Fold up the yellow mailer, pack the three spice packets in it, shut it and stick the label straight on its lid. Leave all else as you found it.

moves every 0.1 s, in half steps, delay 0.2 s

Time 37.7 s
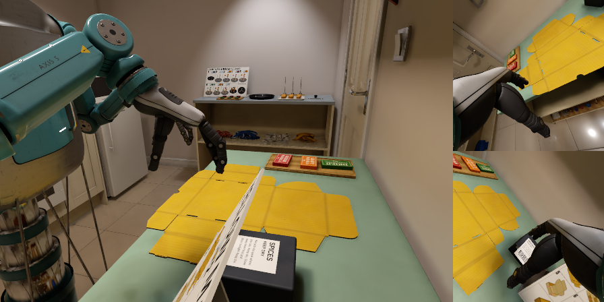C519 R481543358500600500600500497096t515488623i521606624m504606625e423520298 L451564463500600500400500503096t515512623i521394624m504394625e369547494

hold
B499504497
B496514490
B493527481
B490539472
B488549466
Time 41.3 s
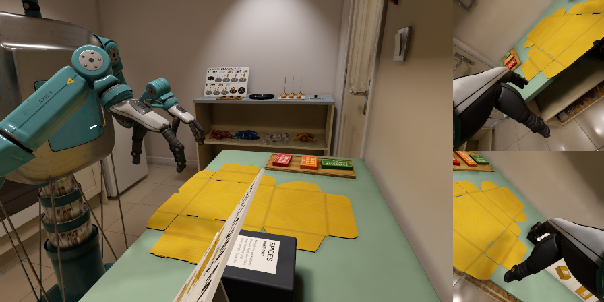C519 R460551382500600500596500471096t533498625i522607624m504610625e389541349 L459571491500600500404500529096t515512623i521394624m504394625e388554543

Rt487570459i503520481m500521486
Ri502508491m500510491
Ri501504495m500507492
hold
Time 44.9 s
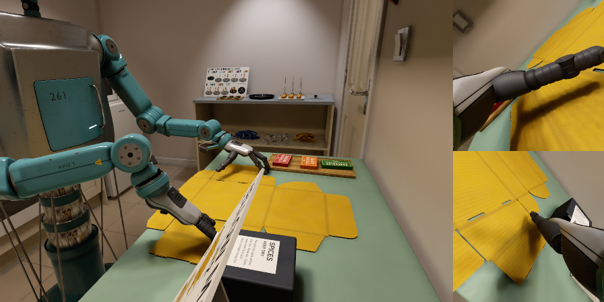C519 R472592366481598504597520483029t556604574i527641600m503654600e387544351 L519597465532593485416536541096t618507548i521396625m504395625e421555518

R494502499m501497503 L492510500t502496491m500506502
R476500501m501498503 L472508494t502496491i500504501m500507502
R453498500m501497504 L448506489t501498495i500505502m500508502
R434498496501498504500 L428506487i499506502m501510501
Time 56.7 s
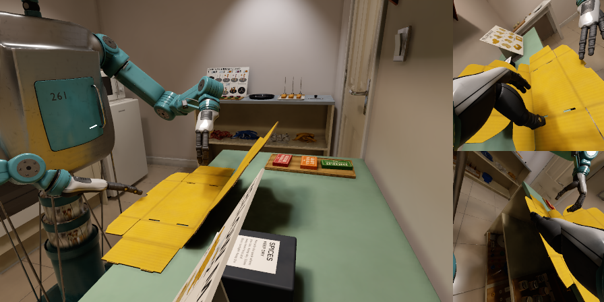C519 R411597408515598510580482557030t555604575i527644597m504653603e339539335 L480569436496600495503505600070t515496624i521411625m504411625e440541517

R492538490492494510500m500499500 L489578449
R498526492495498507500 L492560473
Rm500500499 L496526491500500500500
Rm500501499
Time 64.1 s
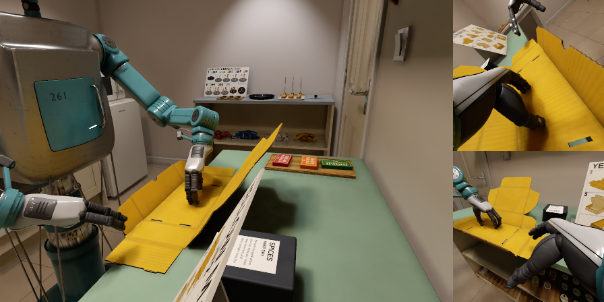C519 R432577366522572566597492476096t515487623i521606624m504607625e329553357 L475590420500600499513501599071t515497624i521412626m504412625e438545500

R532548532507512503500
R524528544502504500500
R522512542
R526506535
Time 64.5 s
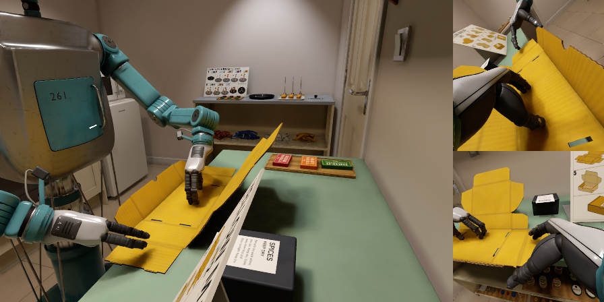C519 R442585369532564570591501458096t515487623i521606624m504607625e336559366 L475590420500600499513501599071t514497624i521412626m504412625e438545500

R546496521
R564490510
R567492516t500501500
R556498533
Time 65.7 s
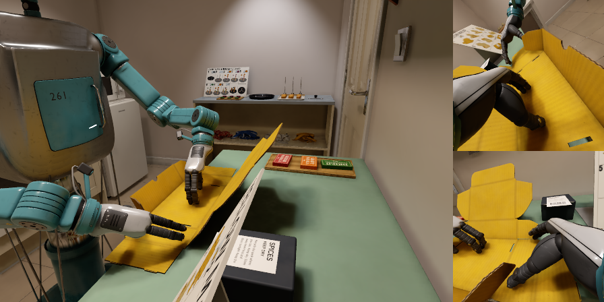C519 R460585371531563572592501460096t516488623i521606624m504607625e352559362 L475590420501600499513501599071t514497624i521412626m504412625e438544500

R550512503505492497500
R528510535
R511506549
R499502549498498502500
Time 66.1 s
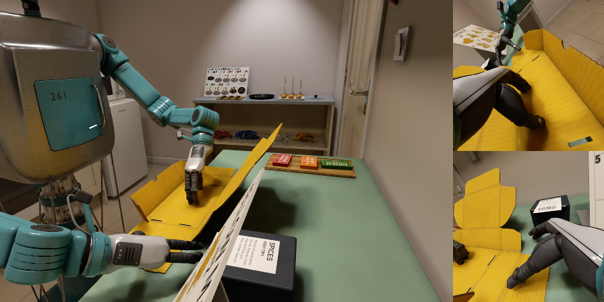C519 R470587360524555580596500471096t515488623i521606624m504607625e369554355 L475590420500600499513501599071t515497624i521412626m504412625e438544500

R472488541493486504500
R450480534482476504500
R453486547477484505500
R471500564473498508500i500498500e465514516
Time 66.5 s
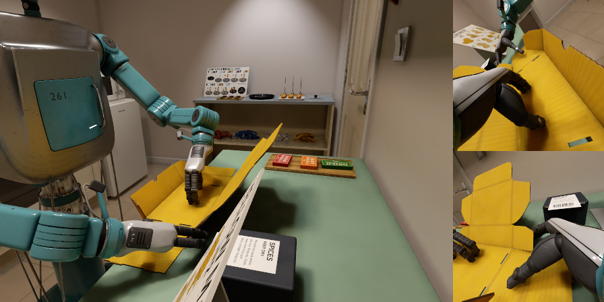C519 R469586370521558579597500474096t515488623i521607624m504607625e367555357 L475590420500600499513501599071t515497624i521412626m504412625e438544500

R487510572475516510500i500498501
R500512574479526509500
R509510570487520505500
R517508566i501497501
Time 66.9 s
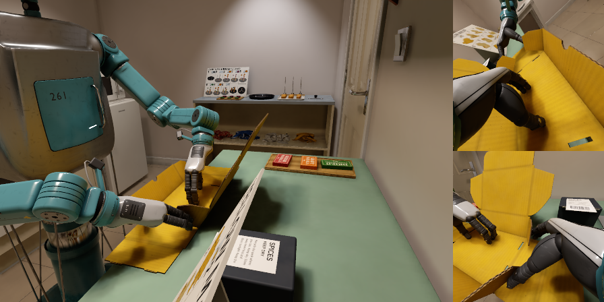C519 R461586382516573567597501476096t515488623i521607623m504607625e359558360 L475590420500600499513501599071t515497624i521412626m504412625e438545500

R520510563500502502500i501497501
R521510557i501499500e519506529
R512506536t501500500
R503502505i500502500
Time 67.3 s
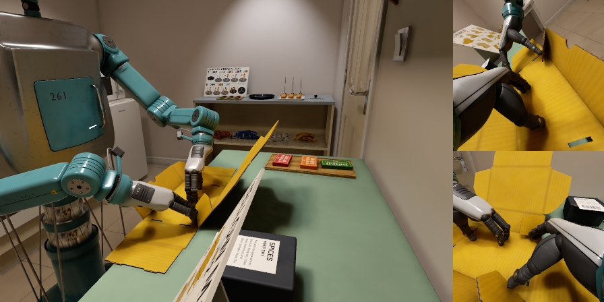C519 R464587395520577561594502467096t515488623i521604625m504607625e359562371 L475590420500600499513501599071t514497624i521412626m504412625e438545500

R488496457500500498500
R477492415
R469490396498496498500i500501499
R463486398495492497500t500499500i500501500
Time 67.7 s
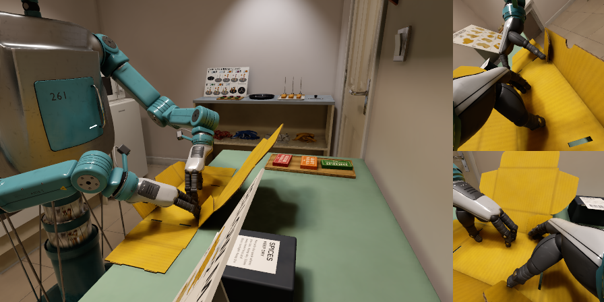C519 R464588396520577561594501467096t516489623i521605624m504606625e360561370 L475590420500600499513501599071t514497624i521412626m504412625e438545500

R452472404483476498500
R440460413470458496500t499500500
R431460421466450495500
R424472425466448493500i500499500
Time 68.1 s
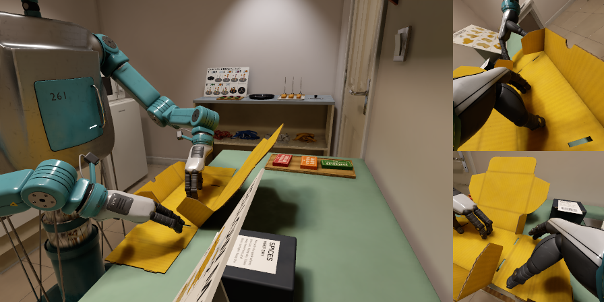C519 R455584375517580557597498475096t516487623i521607624m504606625e352555353 L475590420500600499513501599071t514497624i521412626m504412625e438545500

R415502429464448487500e439442446
R407530433466448483500e430454471
R406544435467448481500e431462485
R410546436469448478500e439468493
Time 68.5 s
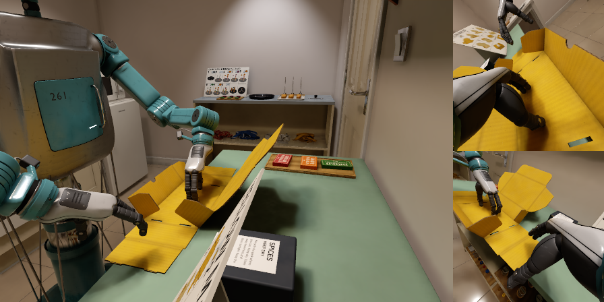C519 R438579358505592538599489513096t515488623i521605624m504606625e341541336 L475590420500600499513501599071t515497624i521412626m504412625e438545500

R415546439469448478500e449478501
R424540445471450480500
R453526465481468488500
R483512487
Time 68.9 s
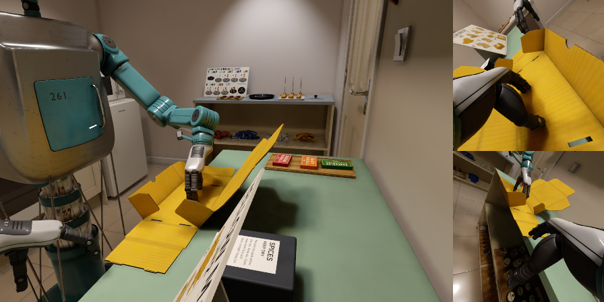C519 R419588344510598518584482552096t515488623i521606624m504606625e328534335 L475590420500600499513501599071t514497624i521412626m504412625e438545500

hold
R502502500
hold
hold
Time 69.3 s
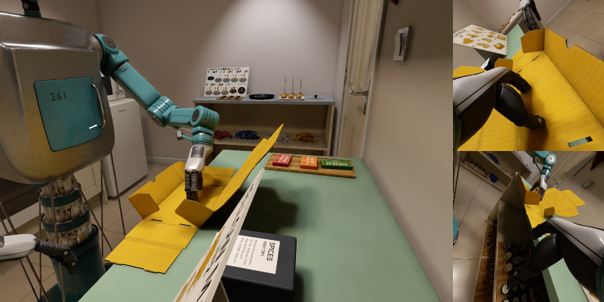C519 R413591340513598511575482564096t515488623i521606624m504606625e325533335 L475590420500600499513501599071t514497624i521412626m504412625e438545500

hold
R503504497
hold
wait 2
Ri502516493m500515497
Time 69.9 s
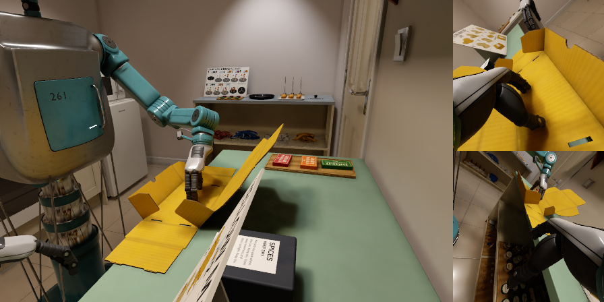C519 R413591339513598511575483564096t515488623i521606624m504606625e325533335 L475590420500600499513501599071t514497624i521412626m504412625e438545500

Ri503514494m500519494
Ri503510495m500518493
Ri502507495m500518491
Ri501507495m500515491
Rm500512493
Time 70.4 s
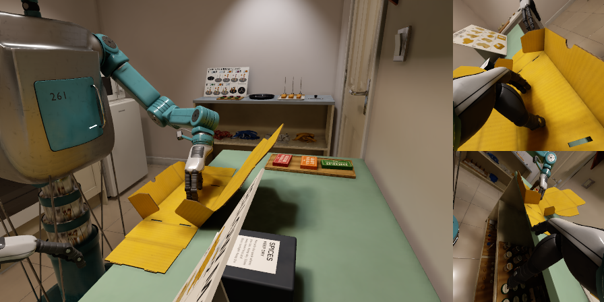C519 R413591339513598511575483564096t515488623i524619618m504624620e325533335 L475590420500600499513501599071t514497624i521412626m504412625e438545500

Ri501507495m500508495
Ri501507495m500506497
Ri501507495m500505497
Ri500507495m500505497
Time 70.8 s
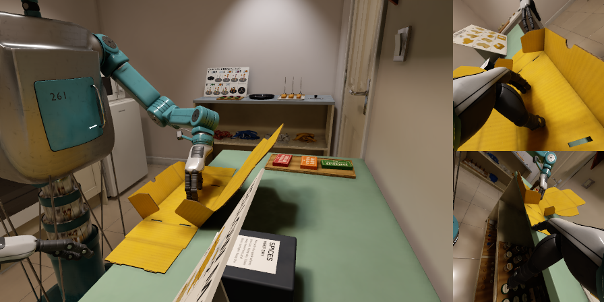C519 R413591339513598511575483564096t515488623i525623616m504642610e325533335 L475590420500600499513501599071t514497624i521412626m504412625e438545500

Ri500507495m500505497
Ri500506494m500505496
R502508500i501506494m500504496
R501538496i501506494m500503497
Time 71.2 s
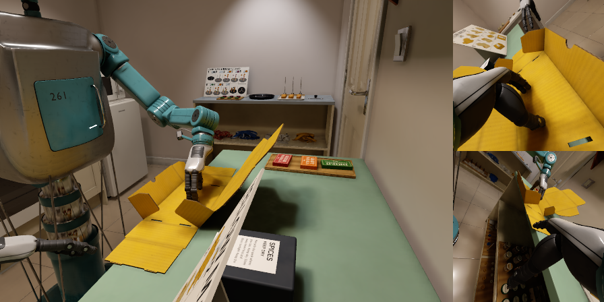C519 R413591339513598511575483564096t515488623i525630611m504649606e325533335 L475590420500600499513501599071t514497624i521412626m504412625e438545500

R501570496i501506494
R508576508i501506494
R515562523i501506494
R521516532500500498500i501506494
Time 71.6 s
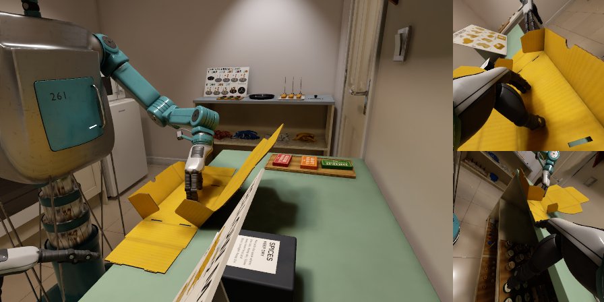C519 R413599339513598512575483564096t515488623i526634608m504653602e327537337 L475590420500600499513501599071t514497624i521412626m504412625e438545500

R524470536i500506494
R521436530502500498500i500506494
R520422526505498495500i500505494m501500500
R534422525507496492500i501504494m501501499
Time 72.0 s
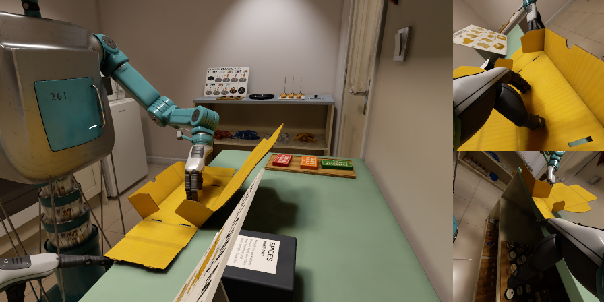C519 R417603345514598511574482564096t515488623i526639603m504653602e329541340 L475590420500600499513501599071t515497624i521412626m504412625e438545500

R552430529508494492500m501502498
R562440538508492492500i501504495m501502497
R564450547508492492500i500505493m500501499
R566462557510492492500i499505493m499500500
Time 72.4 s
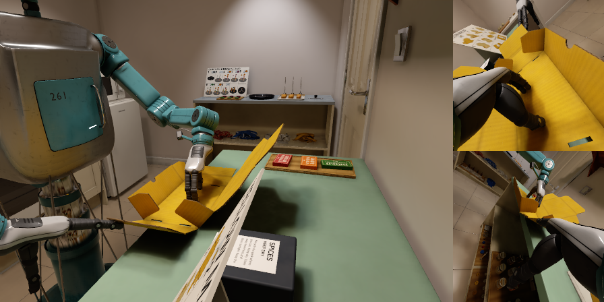C519 R424587351518597515572476565096t515488623i527642600m505654602e331538337 L475590420500600499513501599071t514497624i521412626m504412625e438545500

R566472565510492492500i499505493m499499501
R552482568507492494500
R537490564i501505493
R519496539i502505493
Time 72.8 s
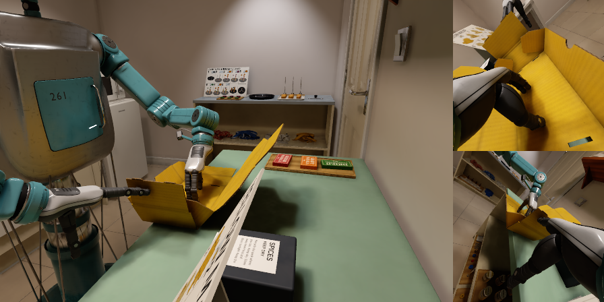C519 R438578363522595523566468568096t515488623i526645596m504654601e343542337 L475590420500600499513501599071t514497624i521412626m504412625e438545500

R507500513i501500499
Ri500497504
R502502500m501501499
R501494496t500504501i498489512m501482514
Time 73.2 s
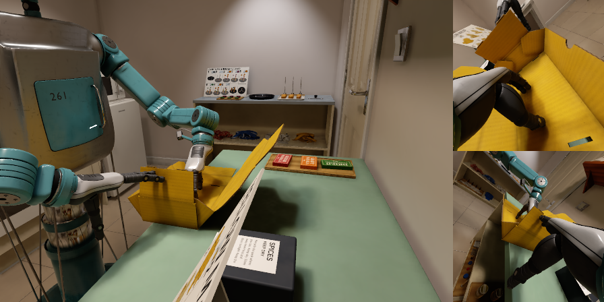C519 R442576372523594524565467569096t515488623i527649590m504653602e348545339 L475590420500600499513501599071t514497624i521412626m504412625e438545500

R495452477493500506500t500510501i494453529m500445523
R494412464487498513500t500513501i495453525m500445519
R519408492479486517500t500511501
R553426533476474520500i500483502m500488500
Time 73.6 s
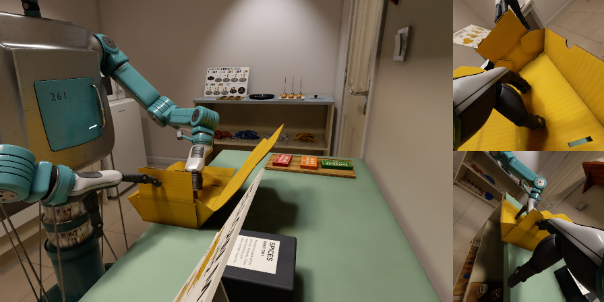C519 R442572370522595523565468569096t515492624i524628612m504629619e348543337 L475590420500600499513501599071t514497624i521412626m504412625e438545500

R578446565474466520500i500486500m500491500
R586460581473466518500t500502499i500488500m500488500
R584484590482476512500t500505499i500495500m500488500
R573514590491488506500t500507499i500498500m500495500
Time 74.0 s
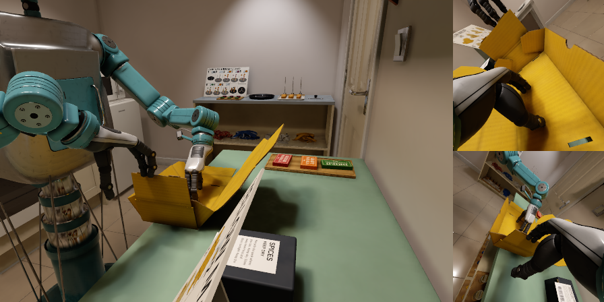C519 R450556374506599508556490583071t515504625i521587625m504592625e371535333 L475590420500600499513501599071t514497624i521412626m504412625e438545500

R554556568t501500500i500497500
R536580541t501512499i500490499m500495499
R518562516t500504500i500500501m500498500
R507526505t500509499i500497500m500497500
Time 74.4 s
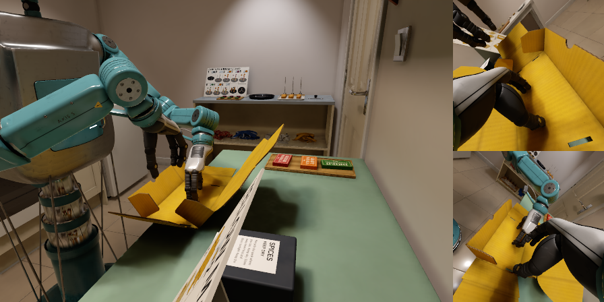C519 R464559392499600499545501589057t515509624i521580625m504582625e394533346 L475590420500600499513501599071t515497624i521412626m504412625e438545500

Rt499498500i500505500m500501501
hold
L497520505t501498500
R502504500t500499500 L502496510t501502501i500495500m500495501
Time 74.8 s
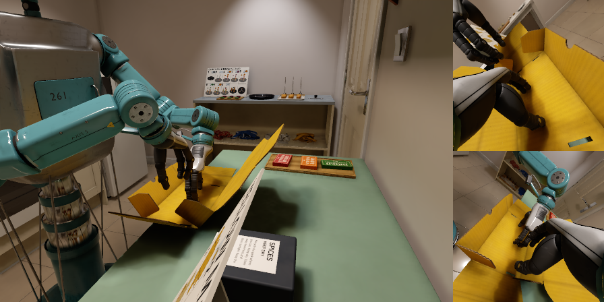C519 R466567394499600500546500589047t515516624i521577625m504579625e394536348 L475590420500600499513501599071t515497624i521412626m504412625e438545500

R505506503 L509466521t501510501i500489500m500487501
R508520519 L512438553502498500500t500515499i500488499m501484500
R514534534 L508432584500496502500t500511498i500489498
R515542540 L509450594494480511500
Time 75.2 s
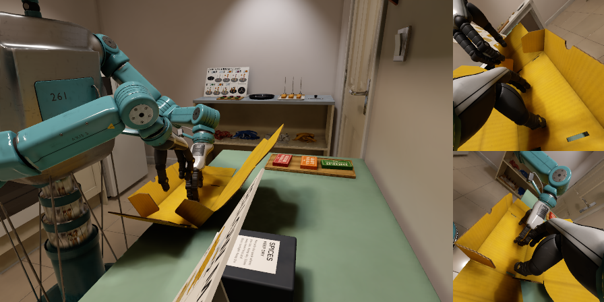C519 R467567394499600500546500589052t515514624i521580625m504580625e394537349 L476587422500600500513500599081t515501625i521405626m504406626e439544502

R517544537 L509468586491462523500
R513546532 L507480576489450531500
R510548526 L506486572487444534500
R506548519 L507492570485442534500
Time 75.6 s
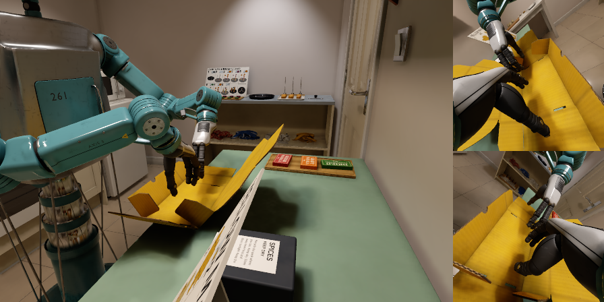C519 R470575402499600500546500589052t515514624i521580625m504580625e397539355 L477576440493600496498504600096t515512623i521395624m504394626e438544518

R505544511 L505492571485442534500
R501540504 L505492571485442536500e448514551
R498536502 L503494569485442534500
R500534502 L500500564485442532500
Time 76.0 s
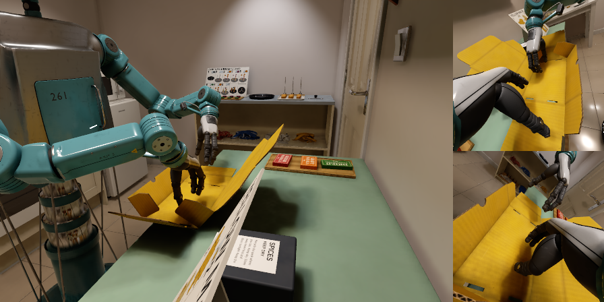C519 R472585406499600500546500589052t515514624i521580625m504580625e397542359 L478573455474594478456509589096t515512623i521395624m504394625e428546532

R500528502 L496508556482442529500
R500524498 L487524544477442524500
R497526497m500502500 L480540531474440520500
Rm499503501 L475550524471440517500e376536487
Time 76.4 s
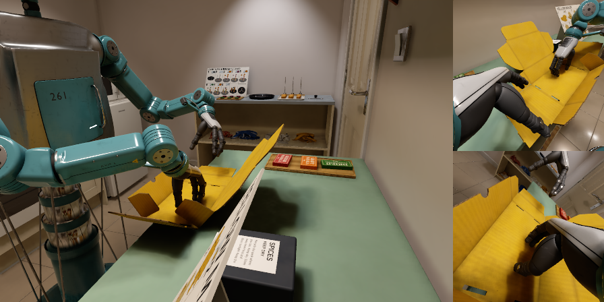C519 R472590407500600500546500589052t515512624i521580625m504578625e397543361 L478572467467582454421503561096t515512623i521395624m504394625e415549541

Ri500501501m499504501 L472550521472444512500
Rt500503501 L480534513483464508500
hold
R497526497i500502501m500503501 L504504499498498500500
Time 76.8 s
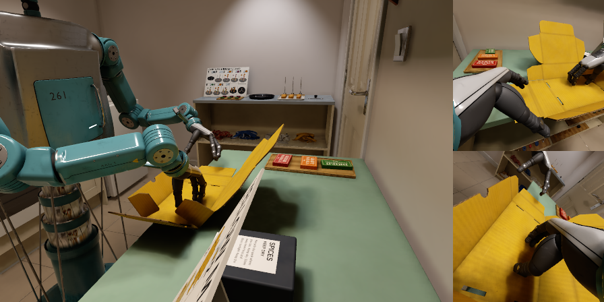C519 R472590407500600500546500589053t515512624i521579625m504579625e397542361 L473581473484567427402501522096t515512623i521395624m504394625e391556540

Rt499503500
Rt499504500
Ri499503500 L502502498
Rt499504500 L504512489
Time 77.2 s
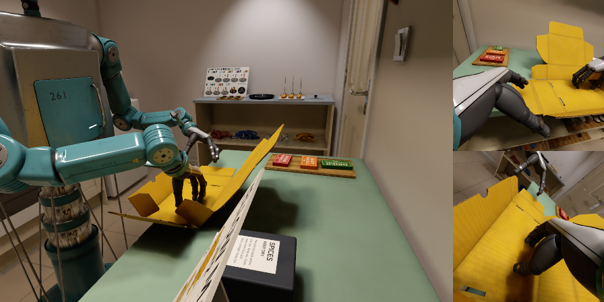C519 R472590407500600500546500589053t516512625i521579626m504580625e397542361 L472582473488564424401500516096t515512623i521395624m504394625e387557539

L503522479
Rt499505500i499503500 L500522463
L493518452
Ri499504500 L495512452
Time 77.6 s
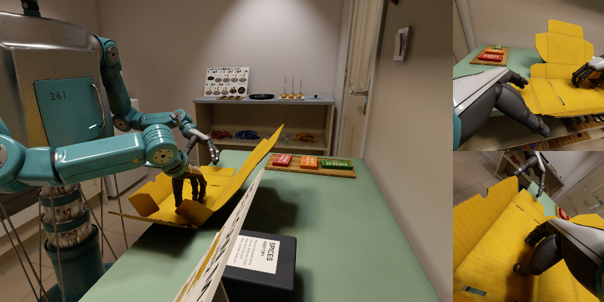C519 R472590407500600500546500589053t515512625i521579626m504581625e397542361 L472584471488564424401500516096t515512623i521395624m504394625e387557537

L503506456
Rt498505500 L528496459
Rt498506499m501502500 L550488456
Ri500503500m501501500 L547490446
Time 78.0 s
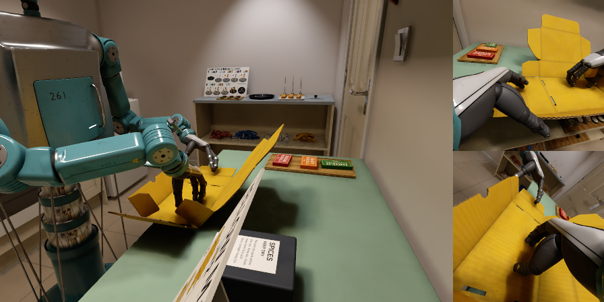C519 R472590407500600500546500589054t516512625i521580625m504581625e397542361 L471587461488564424401500516096t515512623i521395624m504394625e387560531

L532498440
L511504440
L502506452e509504475
Rt498507500 L510502508t502498501e514492528
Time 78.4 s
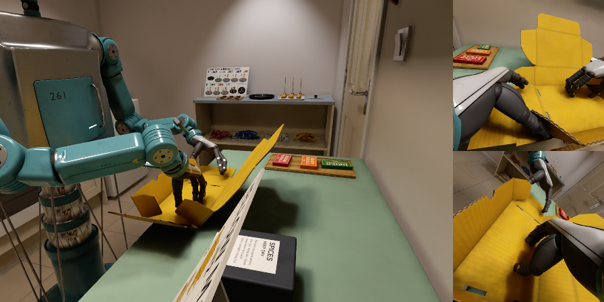C519 R472590407500600500546500589054t516512624i521581625m504581625e397543361 L479585451488564424401500516096t514513623i521395624m504394625e397562522

Rm500500501 L532498569500500500500
Ri500502500m500499501 L566502594494510501500
L594508582486518503500t500501500e591464533
L602512545484518503500
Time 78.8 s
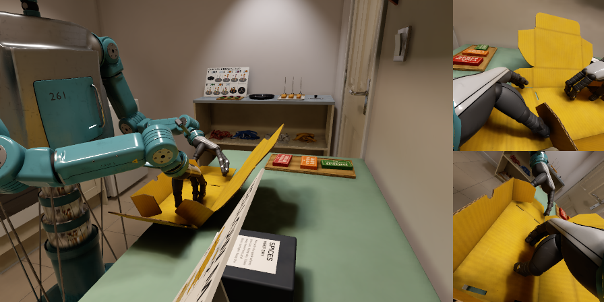C519 R472590406500600500546500589054t516513624i521581625m504582625e397543361 L482585452487564424401500517096t515512623i521395624m504394625e400560526

Rm500499501 L582514502488514503500
L541514470
Rt497508500 L505510456
Ri500501501 L481506453
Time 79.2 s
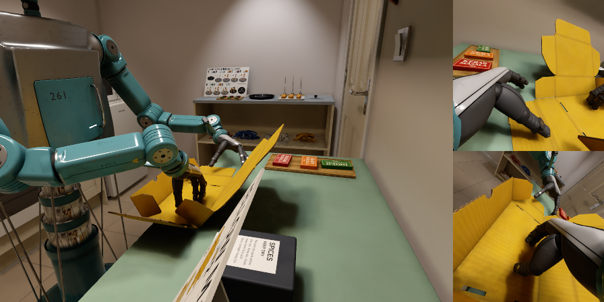C519 R472590407500600500546500589054t516512624i521581625m504581625e397543361 L500587462476556421404500529096t516513623i521395624m504394625e420554526

Rt497509500m500499501 L472502457502502500500
L455492481508514498500
Ri501500500 L439480501515524495500
L434488490523518493500
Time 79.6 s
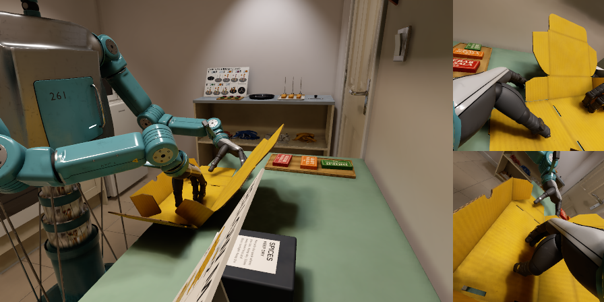C519 R472590407500600500546500589054t515512625i521581626m504581625e397543361 L498588452475557421405500530096t516513623i521394624m504394625e420555522

L441500464527502492500
Rt497510499 L449508446525484494500t500499500
Ri500499500 L458512440521474495500
Rm500499501 L468510438514480497500i501502501
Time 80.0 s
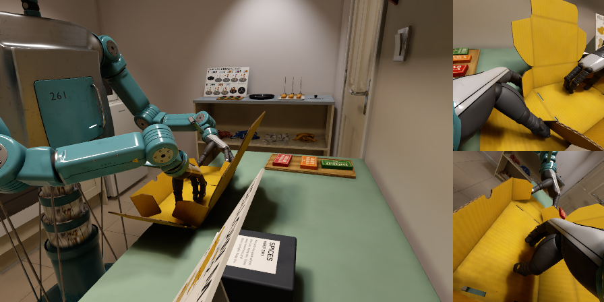C519 R472590407500600500546500589054t515512625i521581626m504581625e397543361 L484585450472569434408500539096t515513623i520393624m504394625e414556528

Rt497510499 L477510435i502503501
L481510434
L485510442
Rt498509499i500499500 L492506463
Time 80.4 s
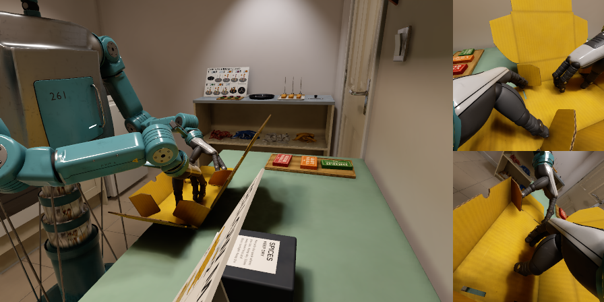C519 R472590407501600500546500589053t515513624i521581626m504580625e397543361 L477587438482577438404499527096t514512623i521394624m504394625e407560520

L503502493t501501500i500499500
Rm500499500 L515488540i499499500
Ri500498500 L528474578498504498500i499499500
Rt499507500 L533458593492506500500t500501499
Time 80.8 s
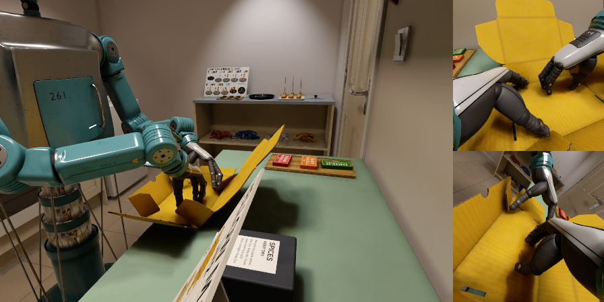C519 R472590407501600500546499589051t514515624i521581626m504580625e397543361 L475588430482577438404498527096t515511623i522395624m504394626e406561514

Rt499506500 L529446586482504504500
Rt500506500 L524434562467502509500t499500500
L521426532454500516500e503492524
L523440491444498523500
